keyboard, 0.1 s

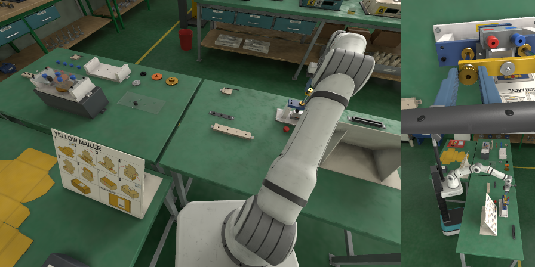R 526 549 670, 1 100 0, 95 -1 -32, 26. Base. Head -2 53. Camera 764, 0 80 60, 100 0 0

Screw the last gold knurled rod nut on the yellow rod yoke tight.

> x26
